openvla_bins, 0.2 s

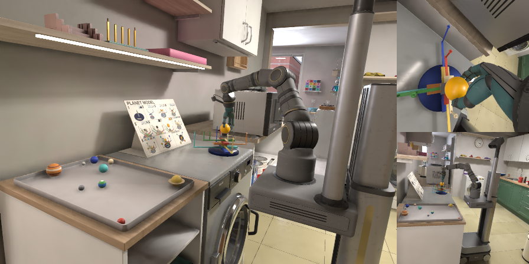R 150 -26 1304, -28 95 -12, 56 27 78, 45, tips 7 10 104, 18 68 105, 3 68 105. Base. Camera 348, 5 -98 -18

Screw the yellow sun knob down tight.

128 128 128 128 128 128 96 129 128 127 127 128 128 128 128 128 128 128 128
